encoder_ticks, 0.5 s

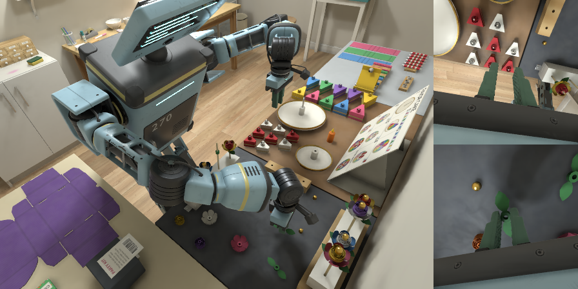R joints 109 4 -105 56 -88 72 -135, 611 -32 46, 7 1 -100, 12 -99 0, 15. L joints 129 67 -90 128 -76 98 -118, 377 292 248, 0 1 -100, 0 -100 -1, 24. Torso joints 433. Base. Camera 760 -457 819, -51 53 -68, 76 64 -7
3289,2096,852,2682,1047,2863,515,15,3521,2805,1021,3503,1180,3162,705,24,433,0,0,2048

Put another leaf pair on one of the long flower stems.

3407,2172,846,3041,1053,2900,891,13,3521,2806,1022,3504,1180,3162,705,24,433,0,0,2048
